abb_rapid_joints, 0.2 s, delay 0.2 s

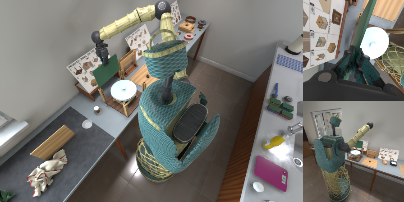R joints 136 27 48 103 -53 -69 -42, 713 -88 427, 0 0 -100, -100 -9 0, 6. Torso joints 737. Base. Camera -156 398 1237, 34 -45 -83, -78 -63 2
MoveAbsJ [136.1,27.5,48.2,103.4,-52.5,-69.0,-41.8], vmax, fine, tool0;
g_MoveTo 5.7;
Set_torso [736.7];
Set_base [0.0,0.0,0.0];

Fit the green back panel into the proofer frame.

MoveAbsJ [135.4,28.6,48.2,103.1,-52.3,-68.7,-43.3], vmax, fine, tool0;
g_MoveTo 0.0;
Set_base [0.1,0.0,0.0];
